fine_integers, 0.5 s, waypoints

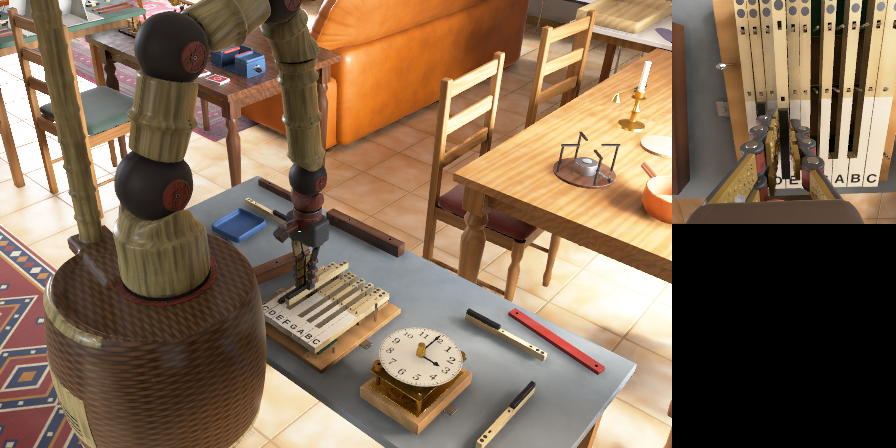R 406 68 92, -1 1 -100, 14 -99 -1, 10. Base. Camera -385 -969 1095, 54 64 -54, 77 -64 2
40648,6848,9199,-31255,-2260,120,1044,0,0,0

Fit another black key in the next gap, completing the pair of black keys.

40663,6822,8025,-31272,-2248,92,49,12,0,0
